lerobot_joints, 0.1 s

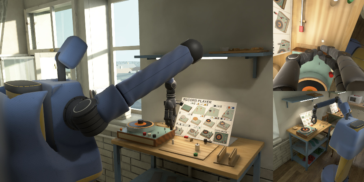R joints 121 19 -119 99 -68 26 -32, 777 -37 143, 0 -1 -100, -94 -34 0, 4, tips 0 -14 177, 15 15 179, -15 11 178. Torso joints 604. Base. Camera -401 -1168 623, 61 78 -15, 78 -62 -3
{"j1.pos": 121.2, "j2.pos": 18.8, "j3.pos": -119.0, "j4.pos": 98.9, "j5.pos": -68.1, "j6.pos": 25.6, "j7.pos": -32.4, "grip.pos": 3, "thumb_x.pos": 0.0, "thumb_y.pos": -13.9, "thumb_z.pos": 176.9, "index_x.pos": 15.2, "index_y.pos": 14.6, "index_z.pos": 178.9, "middle_x.pos": -15.2, "middle_y.pos": 11.3, "middle_z.pos": 178.0, "t1.pos": 603.8, "forward.pos": 0.0, "left.pos": 0.0, "turn_left.pos": 0.0}

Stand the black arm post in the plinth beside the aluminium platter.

{"j1.pos": 120.8, "j2.pos": 15.4, "j3.pos": -116.7, "j4.pos": 100.4, "j5.pos": -67.5, "j6.pos": 25.6, "j7.pos": -26.9, "grip.pos": 0, "thumb_x.pos": 0.0, "thumb_y.pos": -6.1, "thumb_z.pos": 174.0, "index_x.pos": 15.2, "index_y.pos": 6.7, "index_z.pos": 176.0, "middle_x.pos": -15.2, "middle_y.pos": 6.7, "middle_z.pos": 176.3, "t1.pos": 603.8, "forward.pos": 0.0, "left.pos": 0.0, "turn_left.pos": 0.0}
